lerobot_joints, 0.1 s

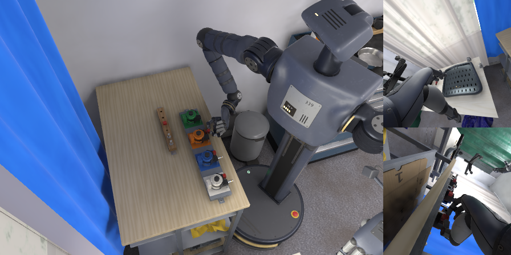R joints -12 72 -84 112 75 76 -122, 233 -307 48, 93 -31 -20, 32 95 4, 5, tips 18 33 106, 19 60 108, 6 45 63, -10 42 56, -22 42 51. L joints 79 96 -47 134 90 -83 39, 379 360 407, 0 0 -100, -100 0 0, 96, tips 15 12 123, 21 -106 124, 4 -106 125, -13 -107 122, -28 -104 102. Torso joints 855. Base. Camera 809 235 1199, -38 -43 -82, -75 66 0
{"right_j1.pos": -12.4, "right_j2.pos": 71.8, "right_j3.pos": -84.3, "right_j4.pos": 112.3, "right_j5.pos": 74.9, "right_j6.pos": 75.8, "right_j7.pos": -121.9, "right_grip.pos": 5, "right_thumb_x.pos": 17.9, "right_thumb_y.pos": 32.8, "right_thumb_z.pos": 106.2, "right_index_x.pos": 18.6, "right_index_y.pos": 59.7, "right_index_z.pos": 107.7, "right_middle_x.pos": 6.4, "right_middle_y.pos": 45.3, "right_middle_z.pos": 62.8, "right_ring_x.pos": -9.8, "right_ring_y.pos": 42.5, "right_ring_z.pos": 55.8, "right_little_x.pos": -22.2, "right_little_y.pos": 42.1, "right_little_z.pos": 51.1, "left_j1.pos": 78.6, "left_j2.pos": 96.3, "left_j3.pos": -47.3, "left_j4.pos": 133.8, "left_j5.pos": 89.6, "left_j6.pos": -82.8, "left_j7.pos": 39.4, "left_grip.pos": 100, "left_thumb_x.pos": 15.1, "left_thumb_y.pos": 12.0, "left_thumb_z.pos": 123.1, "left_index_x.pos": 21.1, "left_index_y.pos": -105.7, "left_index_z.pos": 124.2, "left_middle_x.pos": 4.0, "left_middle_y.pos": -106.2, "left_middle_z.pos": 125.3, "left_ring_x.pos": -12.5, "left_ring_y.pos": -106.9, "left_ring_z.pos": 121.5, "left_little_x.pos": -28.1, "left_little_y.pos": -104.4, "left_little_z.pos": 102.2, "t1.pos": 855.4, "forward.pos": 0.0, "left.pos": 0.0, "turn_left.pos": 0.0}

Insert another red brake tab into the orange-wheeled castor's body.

{"right_j1.pos": -12.5, "right_j2.pos": 71.9, "right_j3.pos": -84.1, "right_j4.pos": 112.7, "right_j5.pos": 75.7, "right_j6.pos": 75.6, "right_j7.pos": -122.6, "right_grip.pos": 0, "right_thumb_x.pos": 17.7, "right_thumb_y.pos": 37.5, "right_thumb_z.pos": 103.7, "right_index_x.pos": 19.4, "right_index_y.pos": 54.0, "right_index_z.pos": 105.1, "right_middle_x.pos": 6.4, "right_middle_y.pos": 44.6, "right_middle_z.pos": 62.6, "right_ring_x.pos": -10.0, "right_ring_y.pos": 42.0, "right_ring_z.pos": 56.3, "right_little_x.pos": -21.9, "right_little_y.pos": 42.1, "right_little_z.pos": 51.1, "left_j1.pos": 78.6, "left_j2.pos": 96.3, "left_j3.pos": -47.3, "left_j4.pos": 133.8, "left_j5.pos": 89.6, "left_j6.pos": -82.8, "left_j7.pos": 39.4, "left_grip.pos": 100, "left_thumb_x.pos": 15.1, "left_thumb_y.pos": 12.0, "left_thumb_z.pos": 123.1, "left_index_x.pos": 21.1, "left_index_y.pos": -105.7, "left_index_z.pos": 124.2, "left_middle_x.pos": 4.0, "left_middle_y.pos": -106.2, "left_middle_z.pos": 125.3, "left_ring_x.pos": -12.5, "left_ring_y.pos": -106.9, "left_ring_z.pos": 121.5, "left_little_x.pos": -28.1, "left_little_y.pos": -104.4, "left_little_z.pos": 102.2, "t1.pos": 855.4, "forward.pos": 0.1, "left.pos": 0.0, "turn_left.pos": 0.0}
